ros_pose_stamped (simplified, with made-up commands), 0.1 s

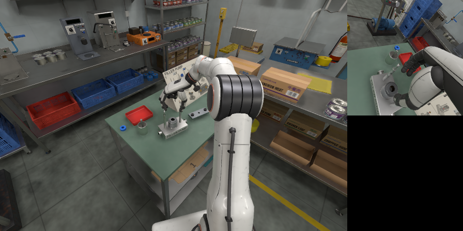R 687 -11 185, 0 3 -100, 42 91 2, 68, tips 21 22 177, 34 111 178, 9 111 178, -14 57 94, -30 56 84. Base. Head -13 42. Camera 24 137 743, 72 -16 -67, -22 -98 0
pose: {position: {x: 0.6871, y: -0.0107, z: 0.1846}, orientation: {x: -0.216, y: -0.976, z: -0.013, w: 0.004}}
gripper: {position: 0.0681}
thumb: {thumb_x: 0.0213, thumb_y: 0.0217, thumb_z: 0.1766}
index: {index_x: 0.0336, index_y: 0.1110, index_z: 0.1782}
middle: {middle_x: 0.0091, middle_y: 0.1112, middle_z: 0.1783}
ring: {ring_x: -0.0140, ring_y: 0.0571, ring_z: 0.0939}
little: {little_x: -0.0304, little_y: 0.0556, little_z: 0.0842}
base: {forward: 0.0000, left: 0.0000, turn_left: 0.000}
head: {pan: -0.221, tilt: 0.737}

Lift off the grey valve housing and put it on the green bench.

pose: {position: {x: 0.6862, y: -0.0113, z: 0.1436}, orientation: {x: -0.216, y: -0.976, z: -0.010, w: 0.002}}
gripper: {position: 0.0684}
thumb: {thumb_x: 0.0211, thumb_y: 0.0218, thumb_z: 0.1766}
index: {index_x: 0.0332, index_y: 0.1113, index_z: 0.1782}
middle: {middle_x: 0.0091, middle_y: 0.1111, middle_z: 0.1783}
ring: {ring_x: -0.0141, ring_y: 0.0576, ring_z: 0.0932}
little: {little_x: -0.0297, little_y: 0.0554, little_z: 0.0837}
base: {forward: -0.0002, left: 0.0000, turn_left: 0.000}
head: {pan: -0.223, tilt: 0.736}
